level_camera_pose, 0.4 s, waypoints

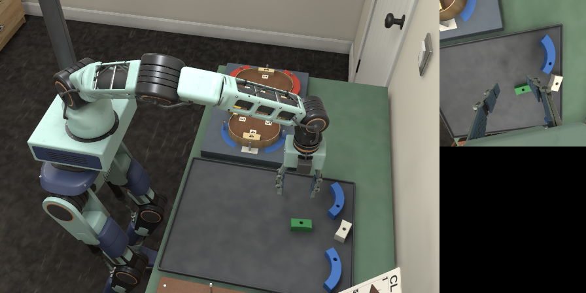R 207 1043 772, 0 100 0, 99 0 -10, 73. Base. Camera 1150, 0 75 66, 100 0 0
R552761443500600500599500490073 B500500500

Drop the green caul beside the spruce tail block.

R556767429500600500600500494073
